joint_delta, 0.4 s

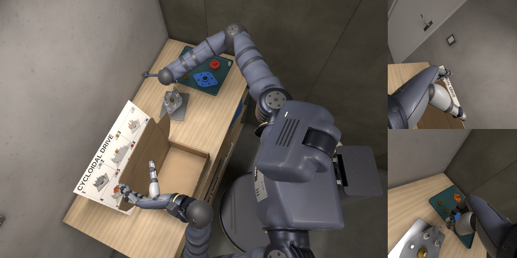R joints 89 74 -107 97 53 -94 124, 464 -548 133, 0 -5 -100, -9 -99 5, 2, tips 15 35 124, 16 59 126, 6 45 62, -10 43 56, -22 41 51. L joints 46 11 -35 140 8 -96 132, 491 6 448, 54 -84 -5, -80 -53 27, 96, tips 15 12 123, 21 -106 124, 4 -106 125, -13 -107 122, -28 -104 102. Torso joints 744. Base. Camera 232 179 1198, 11 -39 -91, -99 -3 -11

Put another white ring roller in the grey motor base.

R497361499429560451589499t502515495i502485495m500499501r500500500l501500501 L500500499501500500500500 B500500500
